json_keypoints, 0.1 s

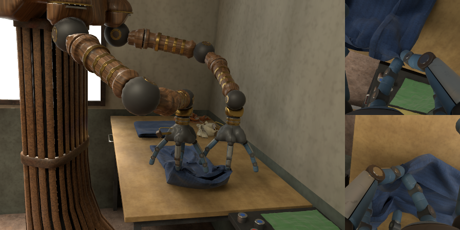R 500 -120 929, 0 -9 -100, 2 100 -9, 0, tips 0 -8 178, 115 0 177, 0 11 177, -115 0 177. L 703 -53 932, 0 -9 -100, 1 100 -9, 0, tips 0 8 180, 116 0 177, 0 -11 180, -116 0 177. Base. Camera 669 -1361 1484, -16 95 -26, 98 18 7
{"right": {"points": [499.4, -109.9, 1048.2, 499.5, -130.3, 929.6, 499.8, -110.3, 927.8], "thumb": [0.0, -8.2, 178.5], "index": [115.2, 0.0, 176.7], "middle": [0.3, 11.4, 177.2], "ring": [-115.5, 0.0, 177.3]}, "left": {"points": [702.9, -42.4, 1051.6, 703.6, -43.1, 931.2, 703.4, -63.0, 932.9], "thumb": [0.0, 8.0, 180.3], "index": [115.6, 0.0, 176.6], "middle": [0.1, -11.3, 180.1], "ring": [-115.9, 0.0, 177.2]}, "base": [0.0, 0.0, 0.000]}

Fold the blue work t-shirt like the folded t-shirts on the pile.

{"right": {"points": [492.7, -94.5, 1060.4, 492.7, -116.2, 941.9, 493.0, -96.3, 940.0], "thumb": [0.0, -0.1, 173.7], "index": [115.3, 0.0, 176.6], "middle": [0.2, 0.1, 170.8], "ring": [-115.4, 0.0, 177.4]}, "left": {"points": [697.0, -26.4, 1062.5, 697.5, -28.4, 942.1, 697.4, -48.3, 944.1], "thumb": [0.0, -4.3, 173.3], "index": [115.2, 0.0, 176.7], "middle": [0.0, 6.3, 170.2], "ring": [-115.8, 0.0, 177.3]}, "base": [0.2, -0.2, -0.001]}
